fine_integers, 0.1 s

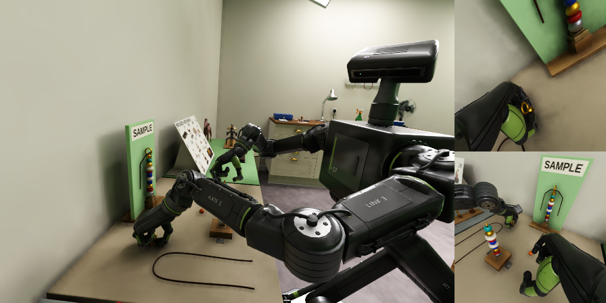R 449 -91 110, -5 51 -86, 99 10 0, 25, tips 16 19 107, 16 75 108, 6 44 74, -10 40 66, -22 39 60. L 655 94 -5, 0 1 -100, -100 -2 0, 3, tips 18 -33 106, 19 -58 107, 6 -44 65, -10 -42 57, -22 -41 52. Base. Camera 494 584 408, -6 -96 -26, -100 4 6
44932,-9106,11022,-18130,-20091,-4990,2485,1589,1919,10660,1631,7456,10763,599,4351,7413,-1013,4049,6595,-2175,3924,5966,65463,9411,-474,-22403,21939,17,290,1827,-3349,10579,1884,-5848,10700,621,-4430,6484,-996,-4234,5732,-2165,-4141,5192,0,0,0

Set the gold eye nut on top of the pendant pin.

44954,-9096,11011,-18124,-20089,-4997,2503,1583,1927,10660,1636,7541,10770,624,4378,7378,-1014,4049,6608,-2151,3926,5971,65475,9413,-202,-22402,21952,35,0,1819,-3509,10453,1893,-5531,10584,620,-4383,6514,-971,-4227,5723,-2129,-4143,5179,-1,14,2
